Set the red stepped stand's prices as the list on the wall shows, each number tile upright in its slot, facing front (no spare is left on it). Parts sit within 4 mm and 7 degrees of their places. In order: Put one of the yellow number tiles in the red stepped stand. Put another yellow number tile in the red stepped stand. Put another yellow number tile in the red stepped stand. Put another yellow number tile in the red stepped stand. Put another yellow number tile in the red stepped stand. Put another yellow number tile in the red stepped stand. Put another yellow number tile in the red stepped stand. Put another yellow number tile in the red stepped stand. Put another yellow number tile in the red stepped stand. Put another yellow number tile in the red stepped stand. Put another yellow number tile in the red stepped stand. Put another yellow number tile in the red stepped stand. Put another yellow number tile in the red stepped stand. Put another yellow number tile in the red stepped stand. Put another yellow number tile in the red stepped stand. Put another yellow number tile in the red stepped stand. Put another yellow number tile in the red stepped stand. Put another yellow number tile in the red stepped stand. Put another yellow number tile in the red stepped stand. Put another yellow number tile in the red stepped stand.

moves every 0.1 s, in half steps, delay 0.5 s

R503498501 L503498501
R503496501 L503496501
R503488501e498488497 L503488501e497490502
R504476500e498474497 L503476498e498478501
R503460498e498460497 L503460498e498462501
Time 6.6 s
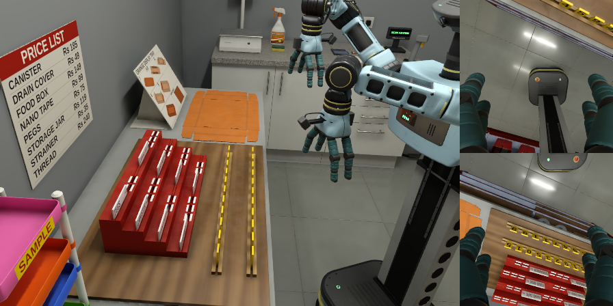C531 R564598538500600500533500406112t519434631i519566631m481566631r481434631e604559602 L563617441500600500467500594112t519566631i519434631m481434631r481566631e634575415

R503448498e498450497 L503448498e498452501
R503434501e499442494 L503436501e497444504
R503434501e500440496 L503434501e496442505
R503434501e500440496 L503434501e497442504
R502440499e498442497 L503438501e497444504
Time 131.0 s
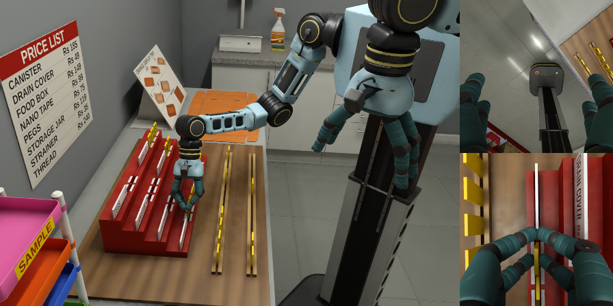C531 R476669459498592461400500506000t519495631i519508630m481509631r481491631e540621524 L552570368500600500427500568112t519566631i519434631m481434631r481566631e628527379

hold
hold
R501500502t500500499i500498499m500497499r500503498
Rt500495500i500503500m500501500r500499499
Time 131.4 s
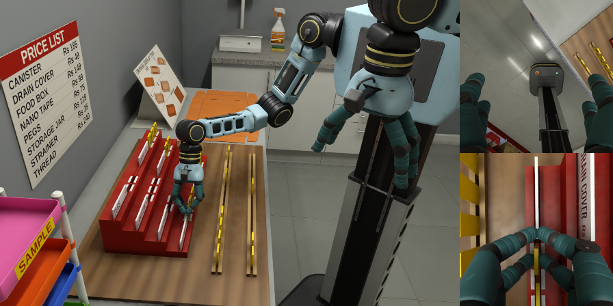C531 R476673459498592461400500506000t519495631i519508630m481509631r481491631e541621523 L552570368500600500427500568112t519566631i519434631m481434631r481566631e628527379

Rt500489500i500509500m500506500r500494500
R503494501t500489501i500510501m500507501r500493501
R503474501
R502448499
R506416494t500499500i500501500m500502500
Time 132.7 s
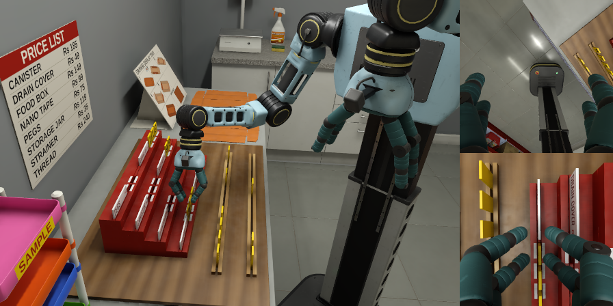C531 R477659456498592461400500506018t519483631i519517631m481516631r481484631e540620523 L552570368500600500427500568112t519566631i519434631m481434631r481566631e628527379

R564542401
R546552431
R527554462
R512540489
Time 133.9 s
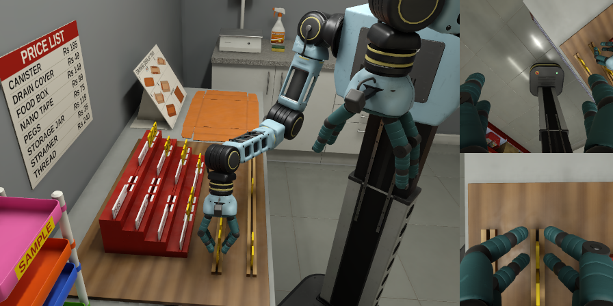C531 R499669420498592461400500505016t519483631i519516631m481516631r481484631e546621503 L553570368500600500427500568112t519566631i519434631m481434631r481566631e628527379

R501526502t500505500i500495500m500494500r500506500
R501514502t500505500i500495500m500494500r500506500
Rt500505500i500495500m500494500r500506500
Rt500505500i500495500m500499500r500501500
R501500502t500503499i500495498m500493497r500507497
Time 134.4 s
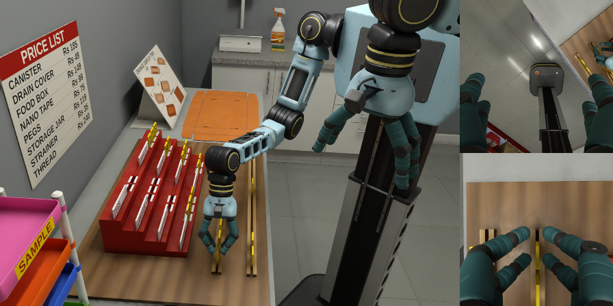C531 R499671420498592461400500505010t519487631i519513631m481514631r481487631e546621503 L553570368500600500427500568112t519566631i519434631m481434631r481566631e628527379

Rt500512493i500481489m500478488r500523487
Rt500507495i500488493m500485492r500516492
Rt500501499i500498498m500494497r500506497
R501496502
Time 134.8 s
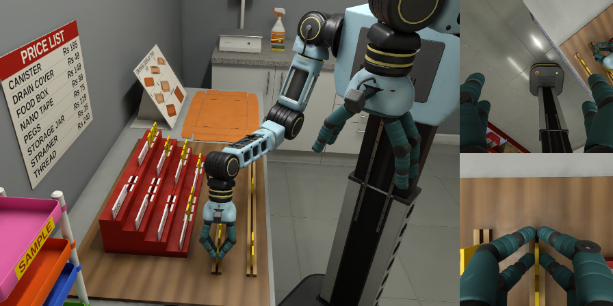C531 R499675420498592461400500505000t519492631i519508631m481510632r481492632e546621503 L553570368500600500427500568112t519566631i519434631m481434631r481566631e628527379

R501484502
R501462502t500501499
R495438512
R480418529
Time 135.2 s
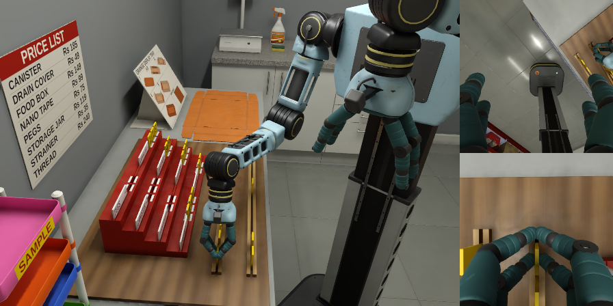C531 R499675420498592461400500505000t519494630i519506630m481509631r481493632e546621503 L553570368500600500427500568112t519566631i519434631m481434631r481566631e628527379

R462418555
R442436580
R427458600
R421472610t500502499i500497499
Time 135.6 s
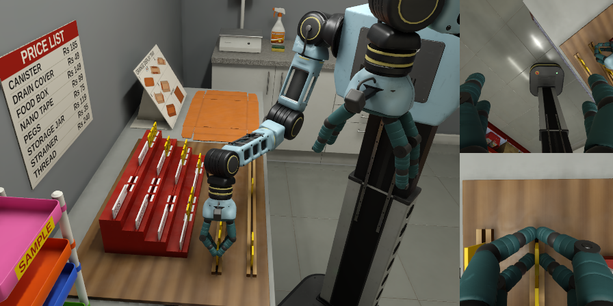C531 R498671420498592461400500505000t519493630i519507630m481509631r481492632e546621503 L553570368500600500427500568112t519566631i519434631m481434631r481566631e628527379

R419476614
R419480614t500502500
R419480614
R419482614
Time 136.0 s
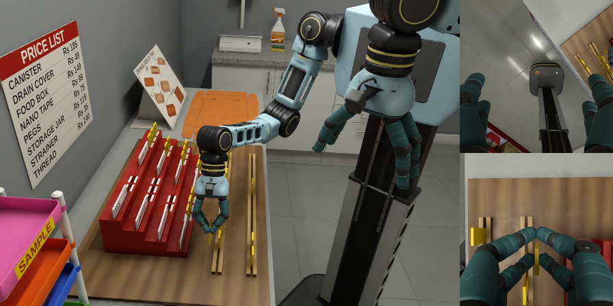C531 R492660429498592460400500505000t519493630i519507630m481509631r481492632e544621507 L553570368500600500427500568112t519566631i519434631m481434631r481566631e628527379

R421488610
R424498606
R438516587t500502499
R461534558
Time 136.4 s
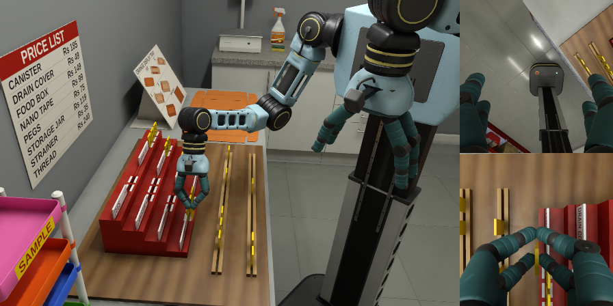C531 R478656448498592460400500505000t519493630i519507630m481509631r481492632e538620516 L552570368500600500427500568112t519566631i519434631m481434631r481566631e628527379

R483538528
R496528509
hold
R504502500501500502500
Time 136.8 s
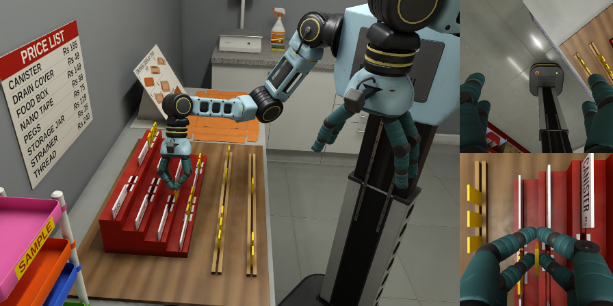C531 R465655465499592460400501505000t519494631i519507630m481509631r481492632e533617524 L552570368500600500427500568112t519566631i519434631m481434631r481566631e628527379

hold
hold
hold
R503500501
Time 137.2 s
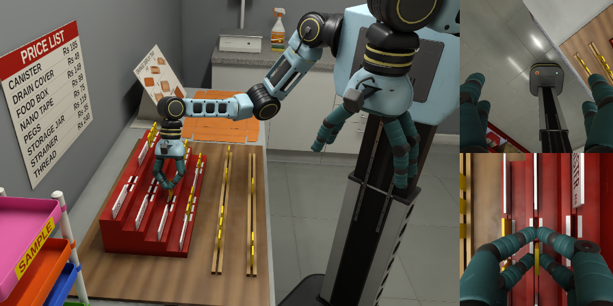C531 R461660470499592460400501505000t519494630i519507630m481509631r481492632e531616526 L552570368500600500427500568112t519566631i519434631m481434631r481566631e628527379

R504504500
R504512500
R504520500
R503524501
R503522501
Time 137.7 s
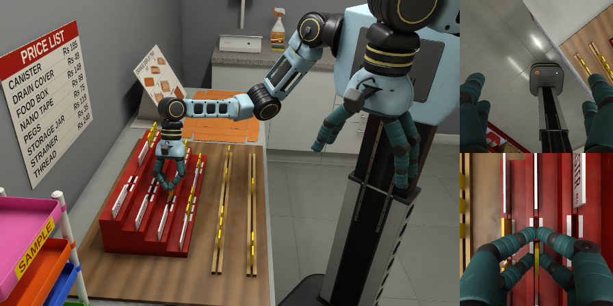C531 R462660470498592461400500505000t519494630i519507630m481509631r481492632e532616526 L552570368500600500427500568112t519566631i519434631m481434631r481566631e628527379

R503514501
hold
hold
hold
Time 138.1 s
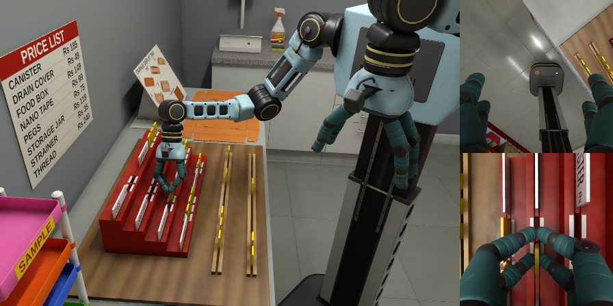C531 R462663470498592461400500505000t519494630i519507630m481509631r481492632e532616526 L552570368500600500427500568112t519566631i519434631m481434631r481566631e628527379

R503500501t500501500i500498499m500495498r500505498
R503502501t500496500i500502500m500500499r500500499
R503500501t500492501i500507501m500505500r500494500
R503494501t500491501i500509501m500507500r500492500
R503474501m500507500r500492500
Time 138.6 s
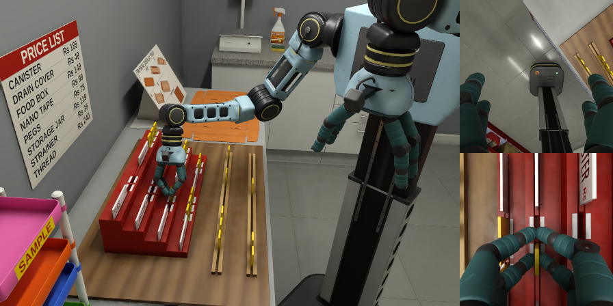C531 R462665470498592461400500505000t519494630i519507630m481509631r481492631e532617526 L552570368500600500427500568112t519566631i519434631m481434631r481566631e628527379

R503446501t500497500m500504500r500495500
R505412497r500498500
R515392490
R541404466
R569436443
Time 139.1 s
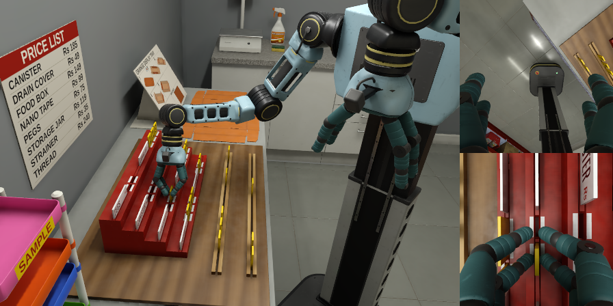C531 R462665470498592461400500505008t519487631i519512631m481513631r481488631e532617526 L552570368500600500427500568112t519566631i519434631m481434631r481566631e628527379

R593476424
R604506415
R608522410
R608528410
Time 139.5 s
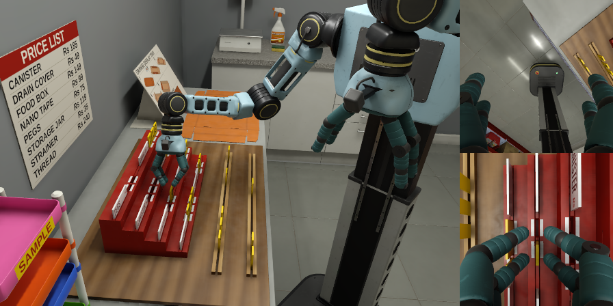C531 R462654470498592461400500505016t519484631i519516631m481516631r481484631e531616526 L552570368500600500427500568112t519566631i519434631m481434631r481566631e628527379

R608530410
R609530412
R609530412
R608530410
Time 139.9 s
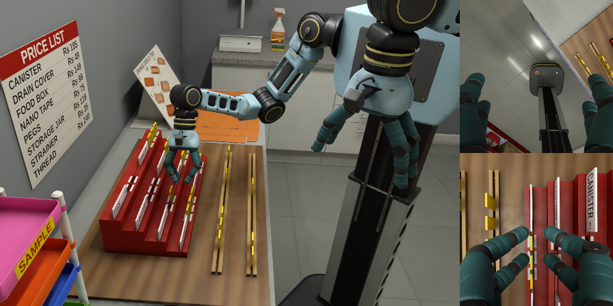C531 R475647459497592461400499505016t519484631i519516631m481516631r481484631e536619524 L552570368500600500427500568112t519566631i519434631m481434631r481566631e627527379

R608532410
R607534413500500500500
R602540416
R592548426
